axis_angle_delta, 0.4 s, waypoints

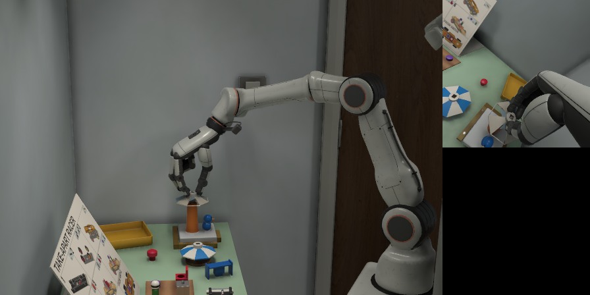R 703 0 921, 0 1 -100, 81 59 0, 15, tips 21 42 177, 34 80 178, 9 76 178, -14 59 80, -31 59 73. Camera -198 1708 1581, 41 -87 -26, -90 -43 1

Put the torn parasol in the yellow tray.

position: 0.0 0.0 0.8; rotation: 0.18 0.93 0.33 0.1; gripper: 0.0; thumb: 0.1 1.4 -0.4; index: -0.2 -0.9 -0.2; middle: 0.0 -0.5 -0.2; ring: -0.1 0.1 -0.1; little: 0.0 0.0 0.0
